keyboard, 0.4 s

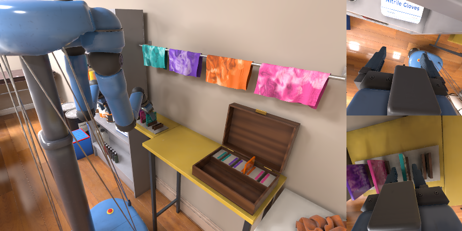R -150 625 1250, 31 91 29, 68 0 -73, 42. L -509 641 1390, 17 97 19, 75 0 -66, 94. Base. Camera 693, 0 44 90, 100 -1 0

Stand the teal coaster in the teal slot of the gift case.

R> x42
